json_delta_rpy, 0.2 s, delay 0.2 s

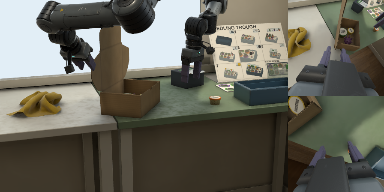R 108 -110 117, 10 -4 -99, -36 -93 0, 74. L 416 203 214, -2 -77 -64, -100 2 0, 34. Base. Camera -260 1592 521, 31 -91 -27, -95 -31 -2

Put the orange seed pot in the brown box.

{"right": {"position": {"x": -34.5, "y": -15.5, "z": -17.1}, "rotation": {"roll": -0.1, "pitch": -0.2, "yaw": -1.4}}}
